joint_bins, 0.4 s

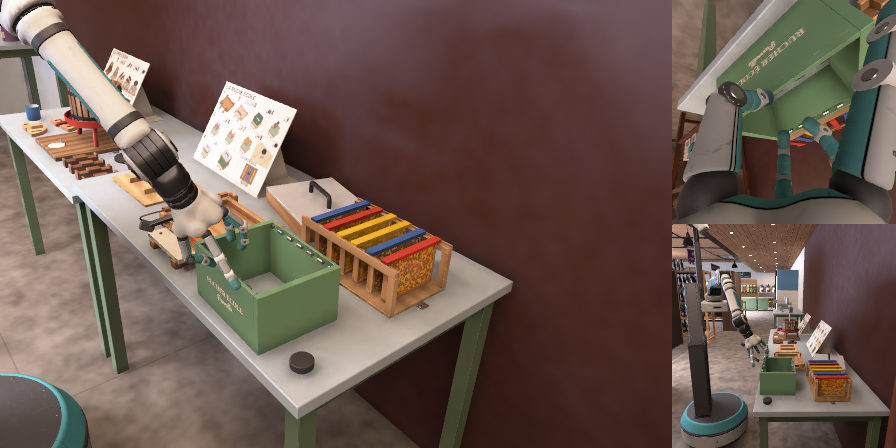R joints 76 71 63 44 38 -93, 340 -681 178, 48 -14 -87, 83 -25 50, 50, tips 0 -33 147, 113 -36 129, 19 27 146, -20 27 147, -113 -37 129. Torso joints 886. Base. Camera -312 -1349 718, 75 48 -46, 56 -83 6

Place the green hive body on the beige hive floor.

127 147 114 133 123 122 81 128 128 128 128 128 128 128 128 128 128 128 128 128 128 128 128 128 128 128
